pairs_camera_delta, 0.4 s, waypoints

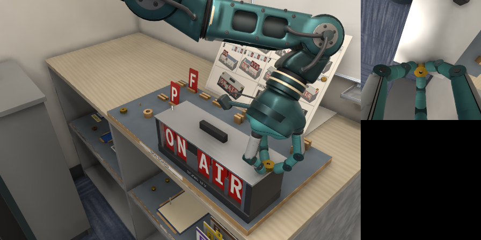R 169 85 572, 6 82 57, 83 -35 43, 18, tips 0 -17 151, 15 9 151, -16 9 151. Base. Camera 555, -6 -82 -57

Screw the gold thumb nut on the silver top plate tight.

position x=+2 y=+0 z=-2 rotation rx=-1.0 ry=-16.7 rz=-11.8 grip=+3 thumb thumb_x=+0 thumb_y=-1 thumb_z=+0 index index_x=+1 index_y=+1 index_z=+0 middle middle_x=-1 middle_y=+0 middle_z=+0 | base forward=+0 left=+0 turn_left=+0.0
